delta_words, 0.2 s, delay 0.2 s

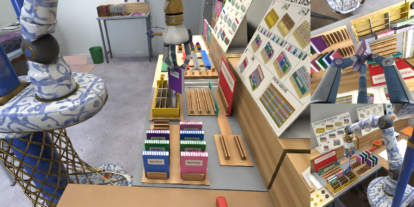R 59 279 662, 3 100 2, 79 -4 61, 19, tips 0 -15 148, 16 11 147, -16 11 148. Base. Camera 507, -3 55 83, 100 6 0

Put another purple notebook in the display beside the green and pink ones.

R left 26 down 3 away 87 tipaway 1 cw 34 tipright 1 close 15t500517491i495488496m505489496 B500500500
